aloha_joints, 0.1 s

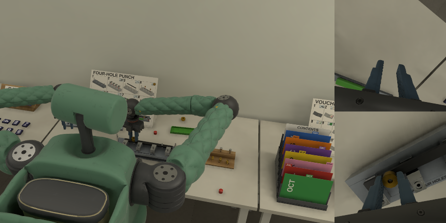R joints 90 21 -106 102 -94 74 97, 703 72 74, 0 0 -100, -27 -96 0, 25. L joints 102 74 -110 125 87 -81 71, 603 393 172, 0 -1 -100, -34 94 -1, 26. Torso joints 668. Base. Camera -670 -395 1296, 79 16 -59, 21 -98 2
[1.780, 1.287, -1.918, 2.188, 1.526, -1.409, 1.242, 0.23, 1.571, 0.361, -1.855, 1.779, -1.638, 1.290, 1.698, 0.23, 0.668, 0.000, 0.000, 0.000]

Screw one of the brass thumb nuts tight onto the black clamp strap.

[1.780, 1.286, -1.918, 2.187, 1.526, -1.409, 1.242, 0.23, 1.571, 0.361, -1.855, 1.778, -1.638, 1.289, 1.671, 0.00, 0.668, 0.000, 0.000, 0.000]
